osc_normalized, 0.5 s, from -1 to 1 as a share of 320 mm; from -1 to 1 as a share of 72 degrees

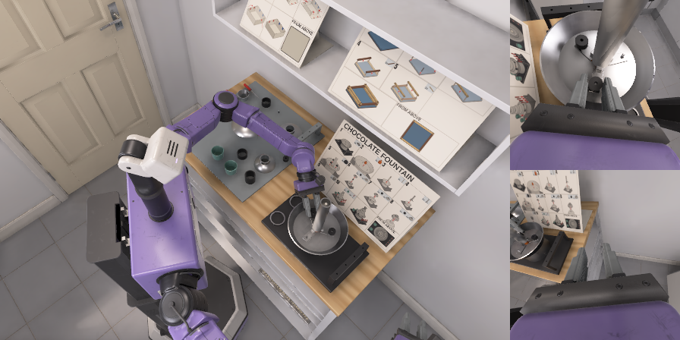R 659 -404 256, 55 64 -54, 76 -65 0, 31. L 534 33 115, 5 -72 -69, -100 -7 0, 29. Base. Camera 200 -490 1325, 12 52 -85, 98 -22 0

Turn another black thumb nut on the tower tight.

[0.000, 0.000, 0.000, 0.000, 0.000, 0.000, 0.34, 0.013, -0.077, 0.000, 0.000, 0.000, 0.000, 0.40, 0.000, 0.000, 0.000]
